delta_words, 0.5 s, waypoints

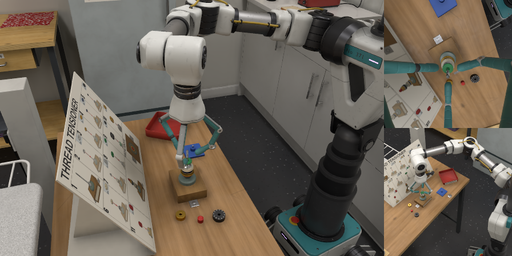R -7 547 611, 0 100 0, 75 0 -67, 39, tips 0 -26 167, 22 13 168, -22 13 168. Camera 640, 1 58 81, 100 -1 0

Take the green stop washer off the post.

R down 19 tipaway 0 close 1t500501500i500500500m501499500
